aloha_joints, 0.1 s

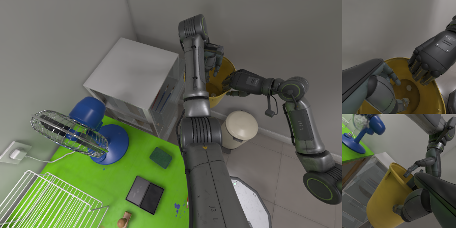R joints 6 -5 113 -155 69 136, 601 -116 933, 38 10 -92, 67 65 35, 0, tips 19 47 147, 25 64 149, 5 62 148, -14 63 145, -31 71 129. L joints 52 -10 60 27 -98 -32, 674 -64 986, -31 8 -95, -40 89 21, 23, tips 18 -27 148, 18 -84 149, 7 -52 88, -12 -48 78, -25 -46 71. Torso joints 867. Camera 323 241 1542, 40 -12 -91, -37 -93 -4
[0.908, -0.167, 1.052, 0.465, -1.702, -0.567, 0.20, 0.018, -0.027, 0.148, 0.018, -0.084, 0.149, 0.007, -0.052, 0.088, -0.012, -0.048, 0.078, -0.025, -0.046, 0.071, 0.110, -0.093, 1.979, -2.708, 1.199, 2.376, 0.00, 0.019, 0.047, 0.147, 0.025, 0.064, 0.149, 0.005, 0.062, 0.148, -0.014, 0.063, 0.145, -0.031, 0.071, 0.129, 0.867]

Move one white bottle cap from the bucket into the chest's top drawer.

[0.854, -0.173, 0.985, 0.487, -1.562, -0.637, 0.21, 0.017, -0.027, 0.148, 0.018, -0.084, 0.149, 0.007, -0.052, 0.089, -0.012, -0.048, 0.078, -0.025, -0.047, 0.071, 0.128, -0.098, 1.987, -2.715, 1.222, 2.386, 0.00, 0.011, 0.077, 0.132, 0.023, 0.044, 0.140, 0.005, 0.057, 0.146, -0.014, 0.058, 0.142, -0.031, 0.070, 0.129, 0.867]
